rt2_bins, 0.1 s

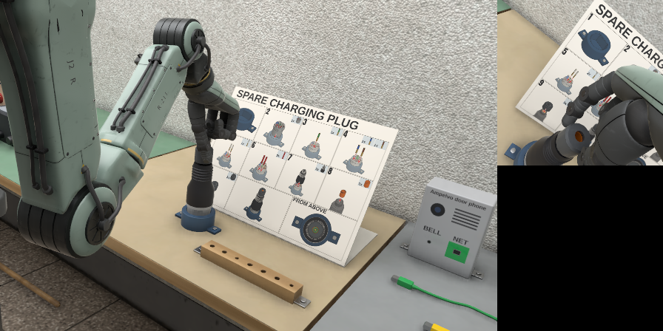R 521 24 175, 0 0 -100, 99 -16 0, 5, tips 0 39 148, 40 73 150, 8 54 84, -13 51 74. Camera -284 -412 504, 86 36 -36, 42 -90 12

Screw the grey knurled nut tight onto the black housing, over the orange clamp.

0 128 128 128 128 128 128 255 129 127 128 126 130 129 128 128 128 128 128 128
